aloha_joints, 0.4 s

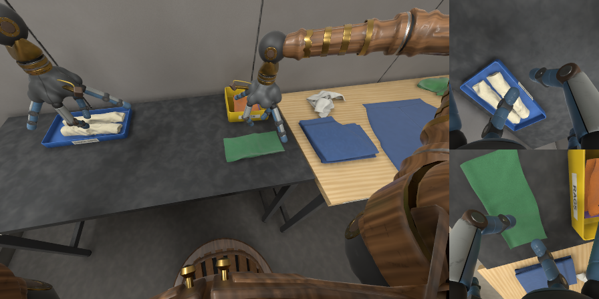R joints 55 106 -97 118 101 -76 126, 600 -237 138, 0 0 -100, 42 -91 0, 43, tips 0 -32 179, 146 0 158, 0 31 179, -146 0 158. L joints 68 102 -84 109 -77 91 -128, 620 388 223, -1 0 -100, -98 -17 1, 30, tips 0 25 179, 146 0 157, 0 -25 179, -146 0 158. Torso joints 265. Base. Head -10 54. Camera 108 -12 650, 58 -10 -81, -17 -99 0
[1.190, 1.781, -1.474, 1.901, -1.339, 1.593, -2.242, 0.15, 0.000, 0.025, 0.179, 0.146, 0.000, 0.157, 0.000, -0.025, 0.179, -0.146, 0.000, 0.158, 0.957, 1.857, -1.698, 2.060, 1.762, -1.324, 2.203, 0.22, 0.000, -0.032, 0.179, 0.146, 0.000, 0.158, 0.000, 0.031, 0.179, -0.146, 0.000, 0.158, 0.265, 0.000, 0.000, 0.000, -0.172, 0.942]

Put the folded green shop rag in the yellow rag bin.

[1.190, 1.780, -1.475, 1.902, -1.340, 1.592, -2.242, 0.15, 0.000, 0.026, 0.178, 0.145, 0.000, 0.158, 0.000, -0.025, 0.179, -0.146, 0.000, 0.157, 0.964, 1.858, -1.746, 2.122, 1.726, -1.268, 2.502, 0.22, 0.000, -0.032, 0.179, 0.146, 0.000, 0.158, 0.000, 0.032, 0.179, -0.146, 0.000, 0.158, 0.266, 0.000, 0.000, 0.000, -0.172, 0.942]
